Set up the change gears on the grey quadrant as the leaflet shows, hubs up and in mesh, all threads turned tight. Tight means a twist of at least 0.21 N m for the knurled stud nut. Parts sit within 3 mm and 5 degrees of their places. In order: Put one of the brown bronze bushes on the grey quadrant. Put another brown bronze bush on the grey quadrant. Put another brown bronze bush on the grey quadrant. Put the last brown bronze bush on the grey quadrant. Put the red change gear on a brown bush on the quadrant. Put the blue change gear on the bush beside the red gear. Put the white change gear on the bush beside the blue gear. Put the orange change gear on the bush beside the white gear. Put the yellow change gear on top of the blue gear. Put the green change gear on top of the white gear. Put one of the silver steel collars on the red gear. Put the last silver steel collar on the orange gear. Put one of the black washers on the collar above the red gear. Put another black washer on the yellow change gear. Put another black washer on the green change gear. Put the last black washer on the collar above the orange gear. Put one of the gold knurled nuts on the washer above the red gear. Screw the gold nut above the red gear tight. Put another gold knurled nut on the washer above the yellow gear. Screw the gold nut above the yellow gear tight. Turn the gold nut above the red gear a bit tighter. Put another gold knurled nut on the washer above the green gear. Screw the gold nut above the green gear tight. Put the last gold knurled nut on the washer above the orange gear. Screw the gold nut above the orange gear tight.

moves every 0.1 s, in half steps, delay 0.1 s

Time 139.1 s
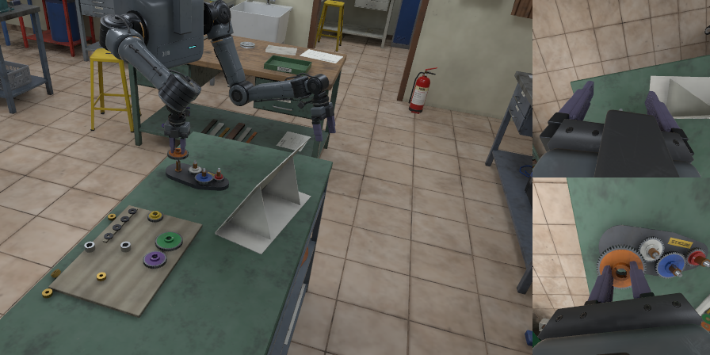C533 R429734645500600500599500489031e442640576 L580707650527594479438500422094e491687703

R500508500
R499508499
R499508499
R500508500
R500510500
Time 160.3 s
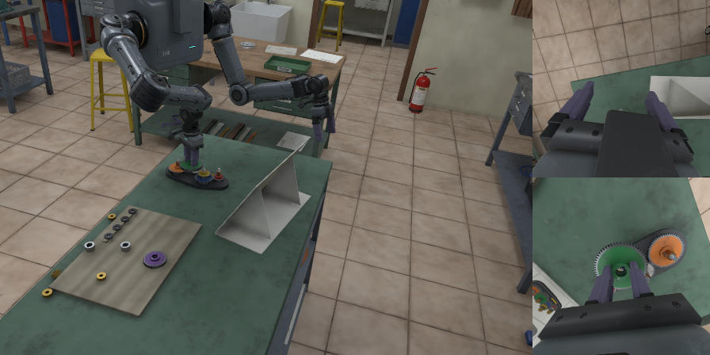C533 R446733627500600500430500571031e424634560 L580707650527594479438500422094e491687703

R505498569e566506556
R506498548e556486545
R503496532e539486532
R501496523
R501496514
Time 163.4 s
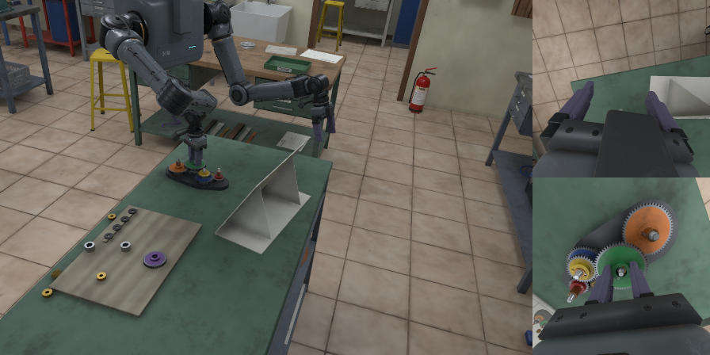C533 R447745643499600500431500573031e439644577 L580707650527594479438500422094e491687703

R500508500
R500504500
R500496500
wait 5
R500500500500500500512
hold
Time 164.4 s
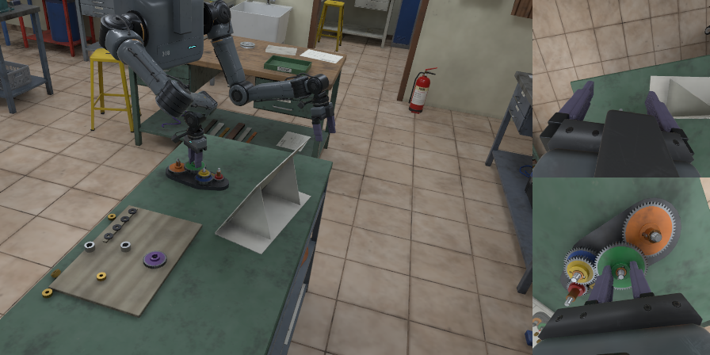C533 R447747643499600500431500573031e439645577 L580707650527594479438500422094e491687703

hold
hold
hold
R500482497
R498458496
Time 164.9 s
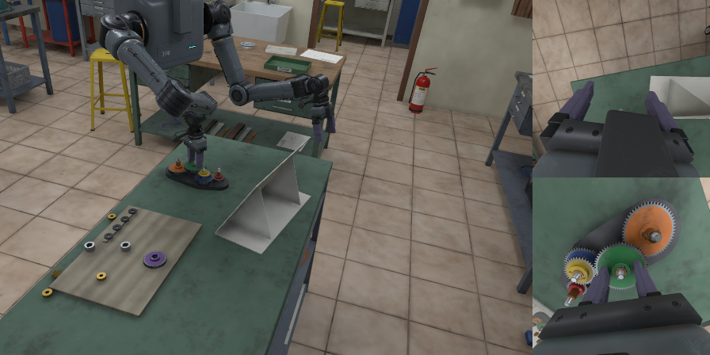C533 R447746643499600500431500573043e439646577 L580707650527594479438500422094e491687703

R490448469499504499500
R478452432500512500500
R465468401500516500500
R458486385500518500500e392456411
R455498379500520500500e374458419
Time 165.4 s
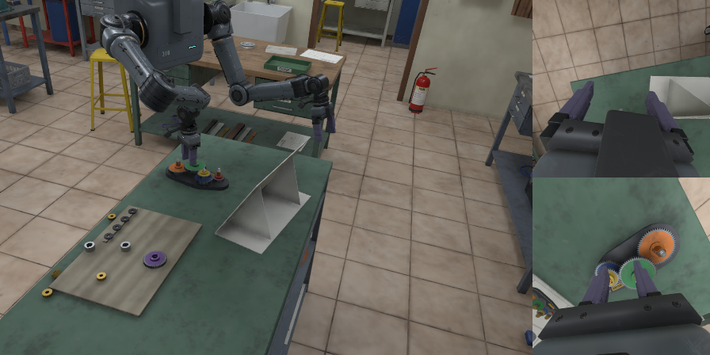C533 R441735627500600500438500579043e429636564 L580707650527594479438500422094e491687702

R458500376500520500500e363458431
R456500378500520500500
R458500379500520500500e349478468
R456502378500520500500e352482483
R455502377499520501500e371478495
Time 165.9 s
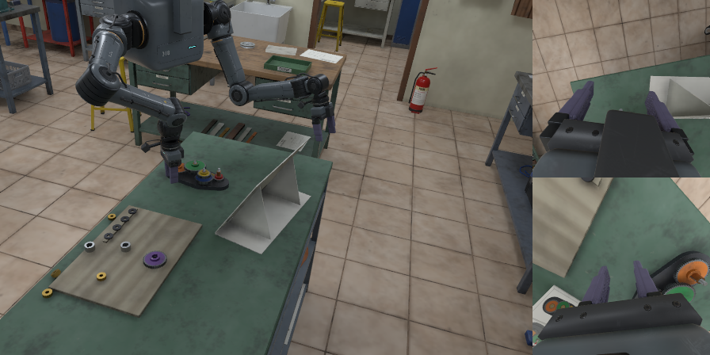C533 R429735593500600500455500589043e390626547 L580707650527594479438500422094e491687702

R458500376500520500500
R459500378500520500500
R456500378500520500500
R459500378500520500500
R459500378499520501500
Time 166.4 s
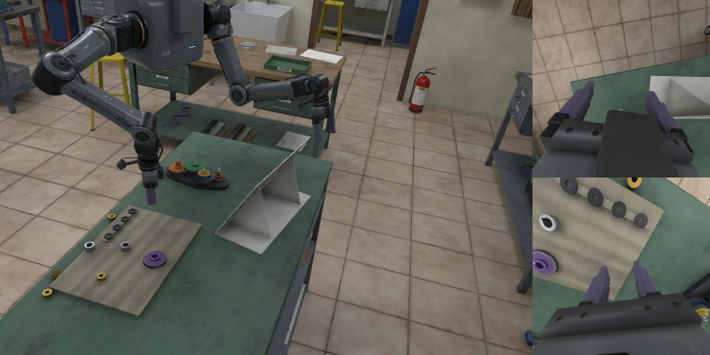C533 R417735558500600500473499596043e361621548 L580707650527594479438500422094e491687702

R459500378499520501500e475490507
R459502383499518499500e486490504
R461506390499516499500
R471522418500514500500
R483540450499508501500
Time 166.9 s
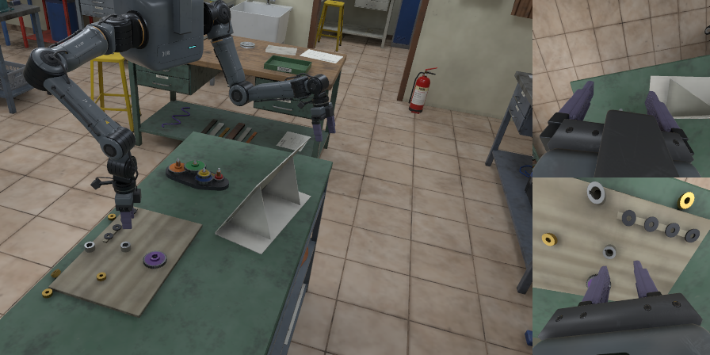C533 R406736526500600500490500599043e354619550 L580707650527594479438500422094e491687703

R493546478499504501500
R497538495
R499526499e508518500
R500518500
R501510501
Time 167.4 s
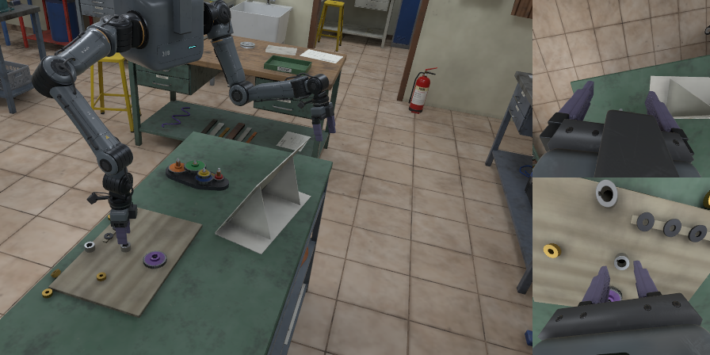C533 R404746522499600500493500600043e360623549 L580707650527594479438500422094e491687703

hold
hold
R500522500
R500540500
R499538501
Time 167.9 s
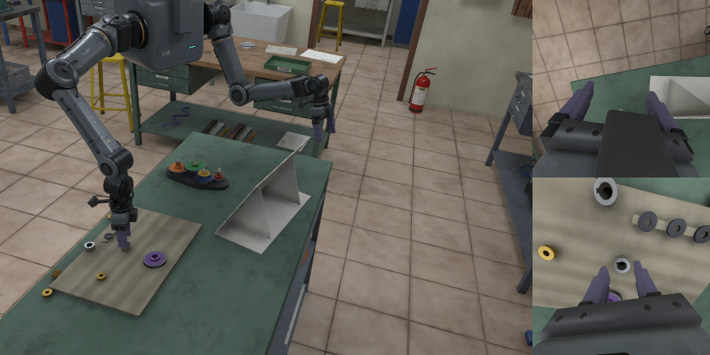C533 R405750522499600500493500600043e361625549 L580707650527594479438500422094e491687703

R500526500499500499460
R499512499499500499460
R500502500500500500460
R500500500
hold
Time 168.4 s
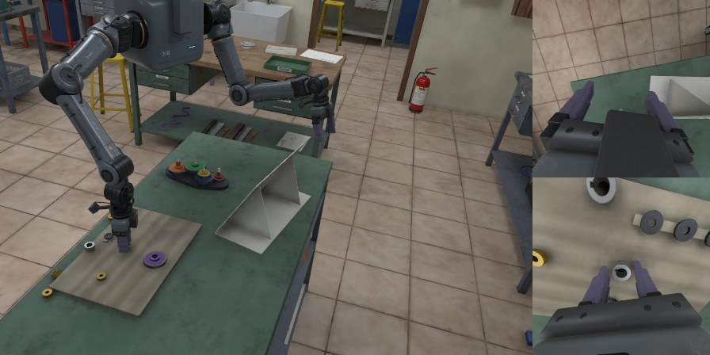C533 R404755522500600500493500600043e364628549 L580707650527594479438500422094e491687703

R500500500500500500463
hold
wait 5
R500474500
R501444501
R504414504500498500500
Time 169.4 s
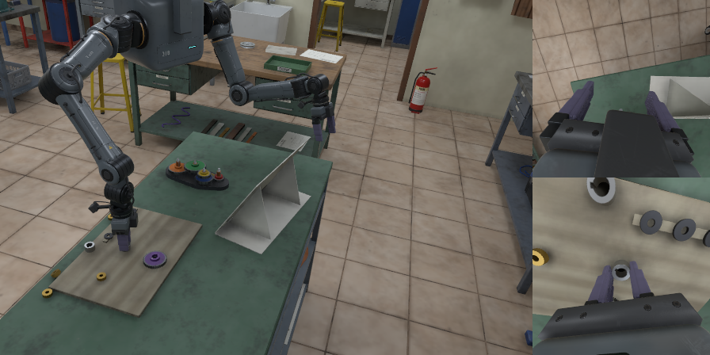C533 R405753522500600500493500600031e363627549 L580707650527594479438500422094e491687703

R512402519500492500500
R534428555501476501500
R556464590501460501500e510486495
R570488611500452500500e531494490
R572496612500452500500e546506487
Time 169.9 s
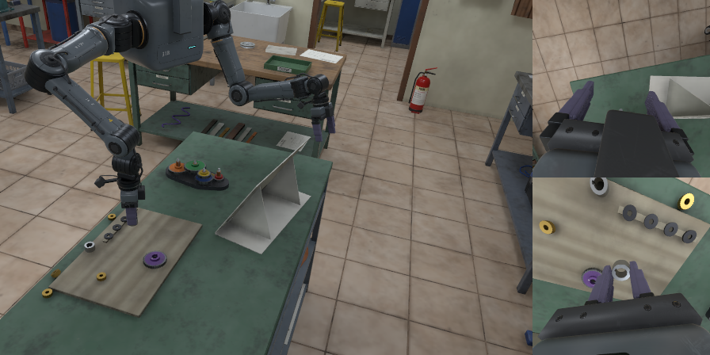C533 R412733534500600500475500597031e355620550 L580707650527594479438500422094e491687702

R569500612501452501500e561510485
R570500611503450500500e574510486
R570500611501450499500e587510489
R570500611500452500500
R570500611500452500500
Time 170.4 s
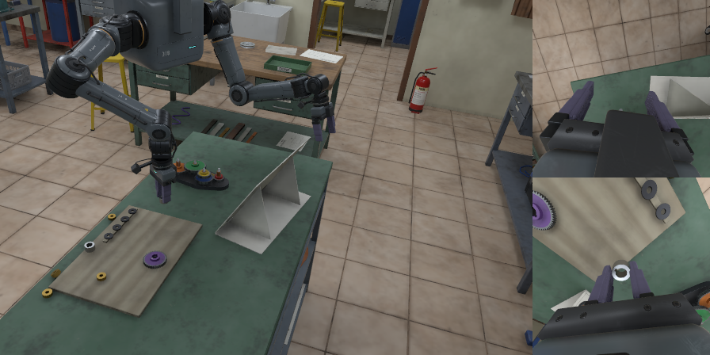C533 R431733565500600499433500575031e374622546 L580707650527594479438500422094e491687703

R570500611500452500500
R570500611500452500500e623516518
R570500611503452500500e626510530
R570498611501452501500
R569498609500452500500
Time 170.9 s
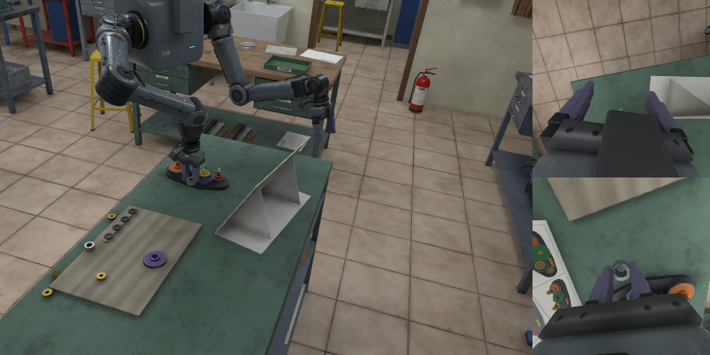C533 R451733596500600500407500537031e406626550 L580707650527594479438500422094e491687703

R566500607500454500500
R561500597501458499500
R550500579501466499500e577504558
R537502560500474500500
R527506542500480500500
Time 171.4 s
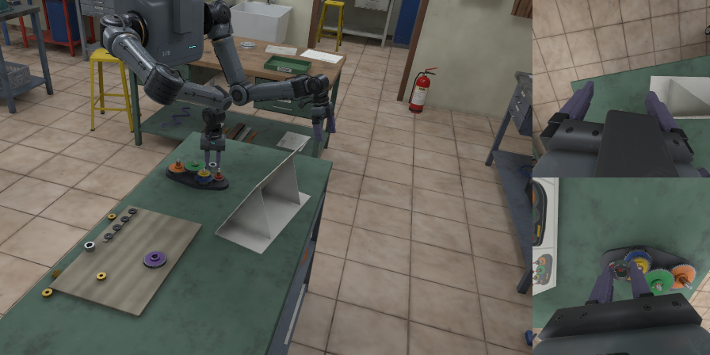C533 R468733623500600500400500496031e435630567 L580707650527594479438500422094e491687703

R517510529500486500500
R511512515
R505510507501498499500
R501506501
hold
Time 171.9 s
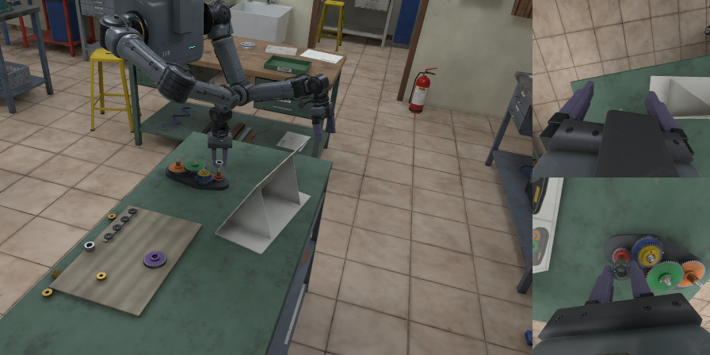C533 R473736630500600500401500485031e441632573 L580707650527594479438500422094e491687703

hold
hold
R500502500
R500506500499500501500
R500508500
R500510500
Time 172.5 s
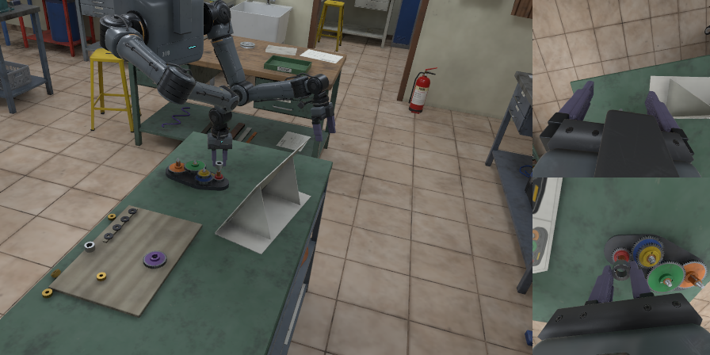C533 R472737630500600500401500485031e442633573 L580707650527594479438500422094e491687702

R499512499
R500510500
R500510500
R500510500
R499510501
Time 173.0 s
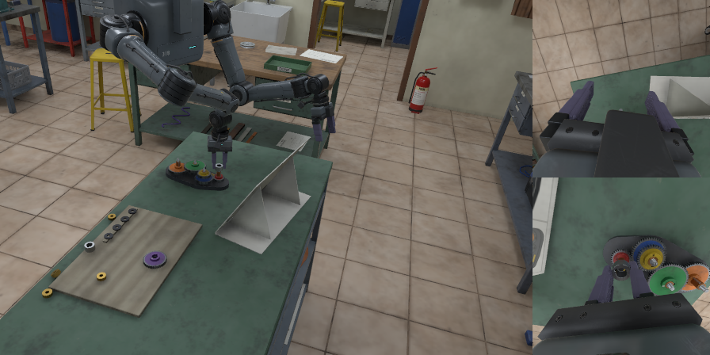C533 R472740630500600500401500485031e442635574 L580707650527594479438500422094e491687703

R501512501
R500512500
R499510499
R500510500
R500512500
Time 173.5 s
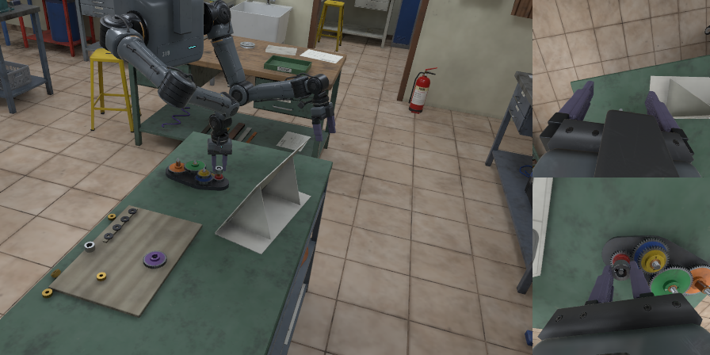C533 R472743630500600500401500485031e441637575 L580707650527594479438500422094e491687703

R500512500
R500510500
R500510500
R500510500
hold
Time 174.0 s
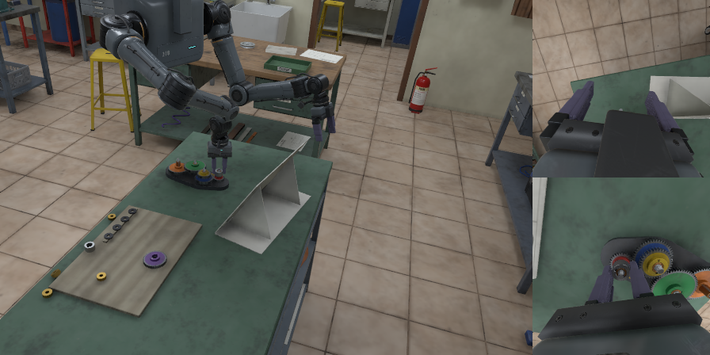C533 R472746630500600500401500485031e441639576 L580707650527594479438500422094e491687703

hold
R500500500
hold
hold
hold
R500500500500500500512
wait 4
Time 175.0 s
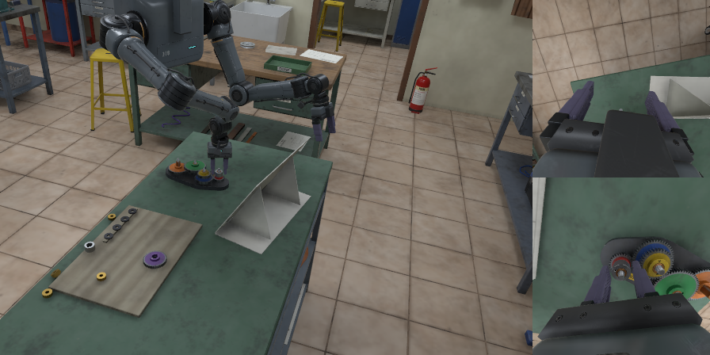C533 R472747630500600500401500485043e441639576 L580707650527594479438500422094e491687703

hold
R500494500
R499474499
R492454491
R471448466
R448454441
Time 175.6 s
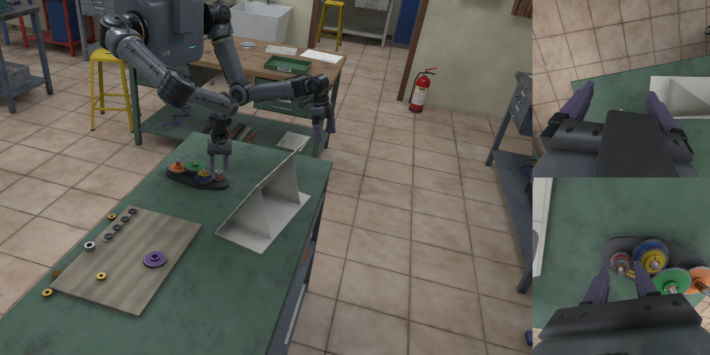C533 R472741630500600500401500485043e441636574 L580707650527594479438500422094e491687702

R432474420
R423494410e408472429
R417502407e396474434
R418500406e386476441
R420500407e377478449
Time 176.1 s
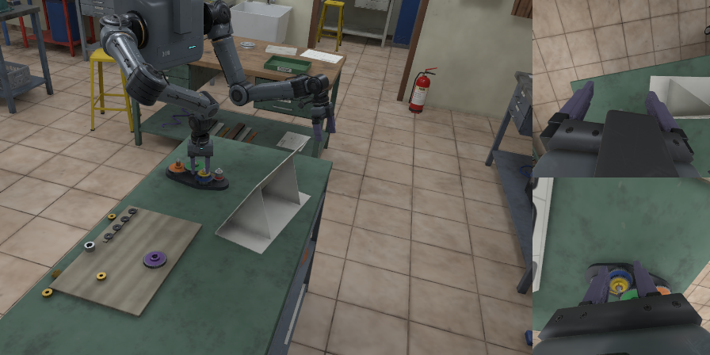C533 R453735608500600500401500485043e418627555 L580707650527594479438500422094e491687702

R420500407e372478461
R418502408e358490473
R418500408e356492487
R417500407e363488501
R421500405e363492512
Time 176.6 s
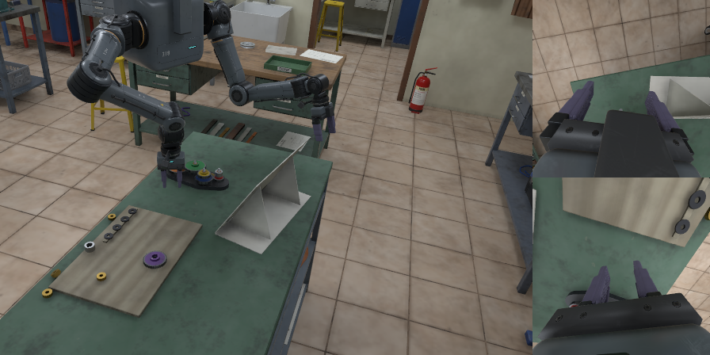C533 R431735582500600500401500485043e381623546 L580707650527594479438500422094e491687702

R420502407e379490521
R417502407
R421500405
R420500407
R420500407
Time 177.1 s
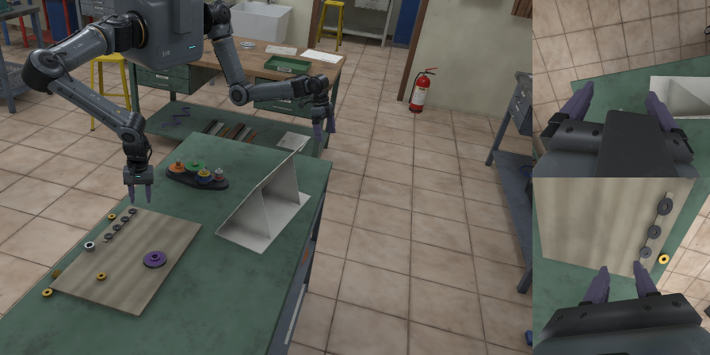C533 R408735556500600500401500485043e350620552 L580707650527594479438500422094e491687702

R420500407
R420500407
R423502410
R429508418
R439518433
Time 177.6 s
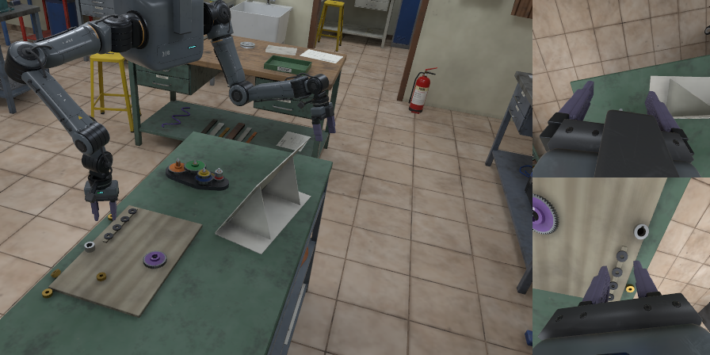C533 R386735530500600500401500485043e336618559 L580707650527594479438500422094e491687702

R462532455
R482542478
R494540495
R499530499
R501520499
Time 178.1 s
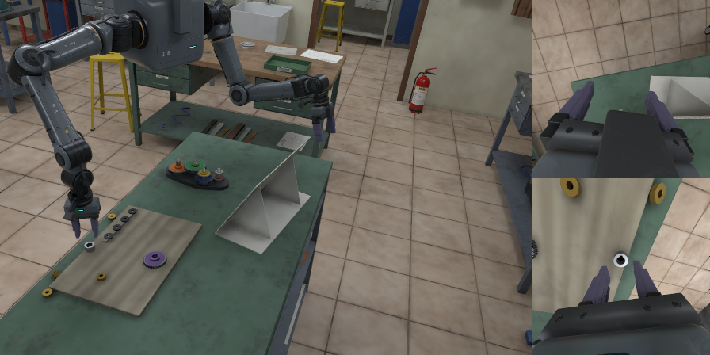C533 R376744520500600500401500485043e340620556 L580707650527594479438500422094e491687703

R500514500
hold
hold
hold
R501520501
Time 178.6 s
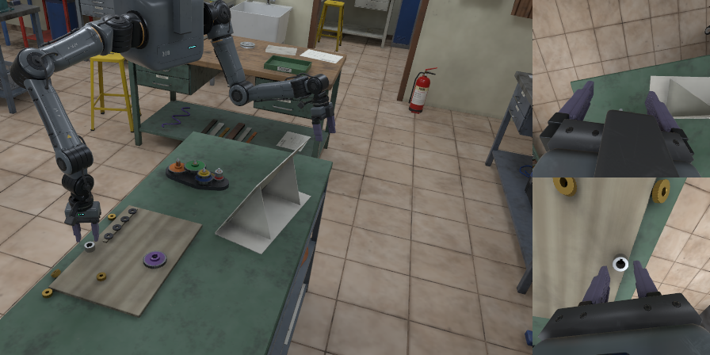C533 R376747519500600500401500485043e342621556 L580707650527594479438500422094e491687703

R501540501
R501538501
R500524500500500500460
R499512499500500500460
R500504500500500500460
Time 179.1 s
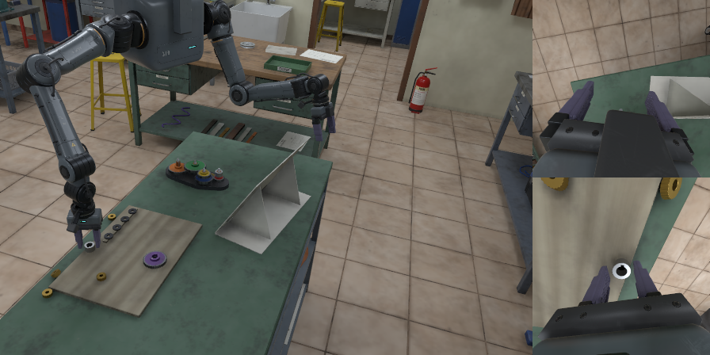C533 R376754520500600500401500485043e347625554 L580707650527594479438500422094e491687703

hold
hold
R500500500499500499468
hold
hold
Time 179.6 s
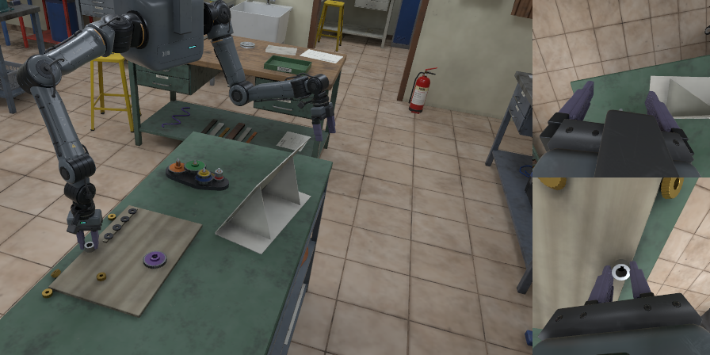C533 R376755520500600499401500485031e347625554 L580707650527594479438500422094e491687703

hold
R500476500
R500446500
R503418503
R509406516501498501500
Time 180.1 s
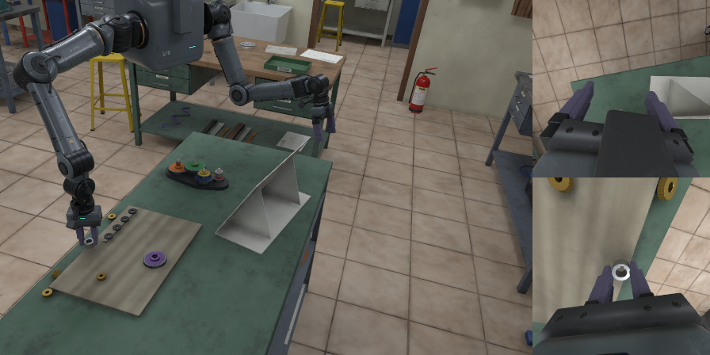C533 R377749520501600499401500485031e343622555 L580707650527594479438500422094e491687703

R533426551501492501500
R554460583501486501500
R567486602501482501500
R571496606501482499500
R570500608501484499500
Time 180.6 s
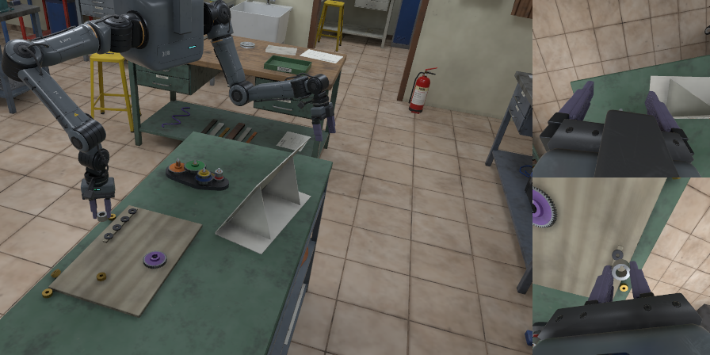C533 R387733536500600499403499475031e334617560 L580707650527594479438500422094e491687703

R567500608500484500500
R563500610500482500500e549510472
R557500613501482499500e563510471
R552498613501482499500
R546500616501482501500
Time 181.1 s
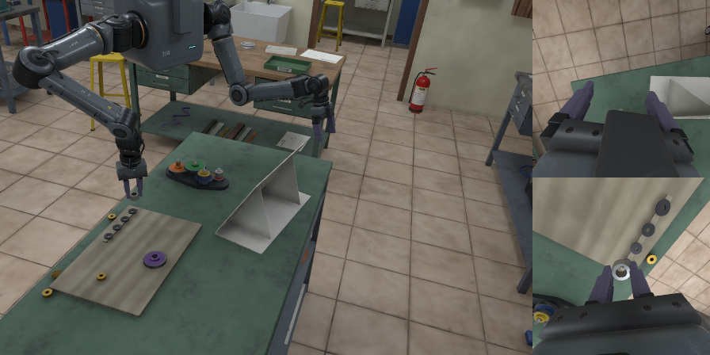C533 R405733567501600499408500460031e346620554 L580707650527594479438500422094e491687703

R546500619501482501500
R544500622501482501500
R539500621501484499500
R537500621501484499500e650548506
R534500621500482500500e673550523
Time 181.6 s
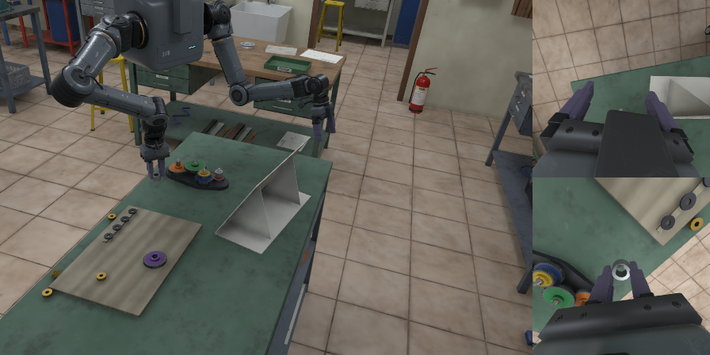C533 R417733600500600500417500445031e375630547 L580707650527594479438500422094e491687703

R535500620500482500500
R531500616501484501500
R526500606501486501500e659524580
R519498584500488500500e636502579
R515498561500490500500e603488571
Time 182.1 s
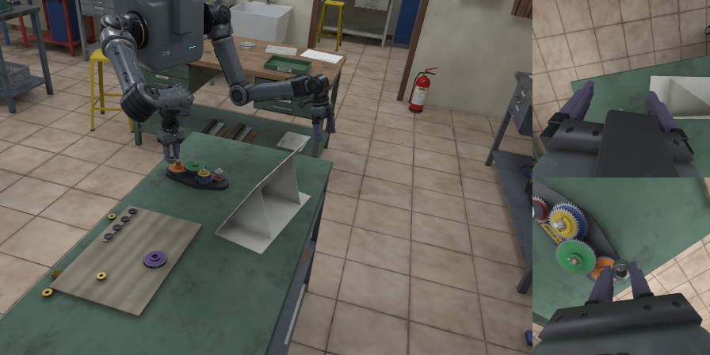C533 R426733632500600500426500432031e421642561 L580707650527594479438500422094e491687703

R510500546500494500500e570492554
R508500534500496500500e551490542
R504500522e537486530
R504498514500498500500e525486520
R502498507e512492511
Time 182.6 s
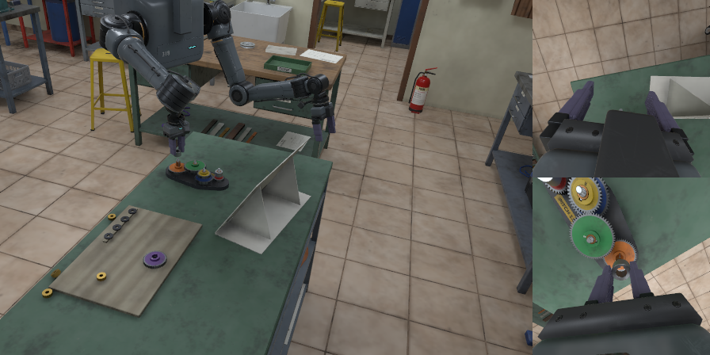C533 R428733644500600500430500428031e441640576 L580707650527594479438500422094e491687703

hold
R500500500
hold
hold
R500502500
R500506500501498501500
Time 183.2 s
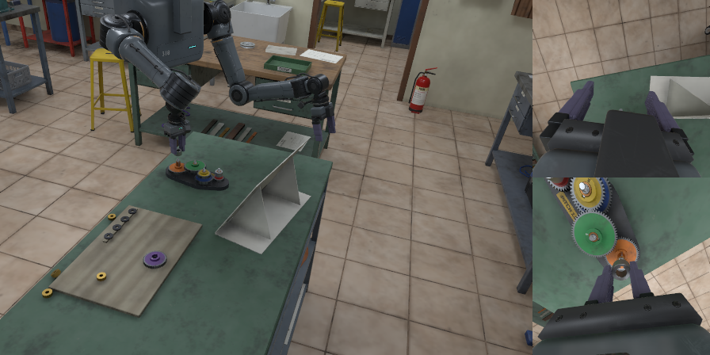C533 R429733645500600500431500428031e443639577 L580707650527594479438500422094e491687703

R500508500
R500510500500500500500
R500512500
R500510500
R500510500
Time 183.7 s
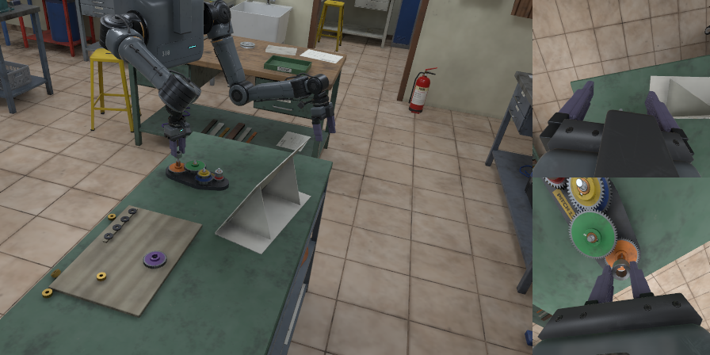C533 R429736645500600500431500427031e441640577 L580707650527594479438500422094e491687703

R500510500
R500510500
R500510500
R500512500
R500512500
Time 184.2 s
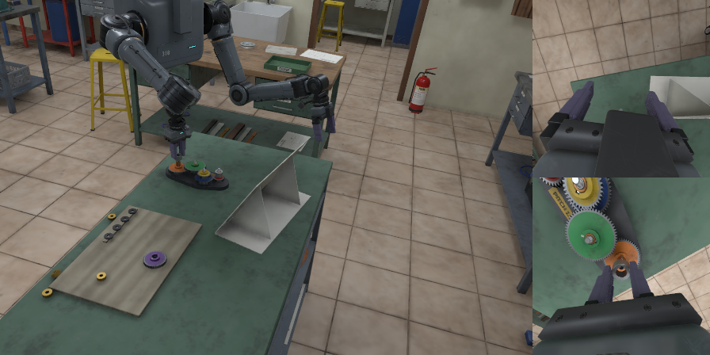C533 R429739645500600500431500427031e440642577 L580707650527594479438500422094e491687703

R499510499
R499510499
R500510500
R501510501
R500512500
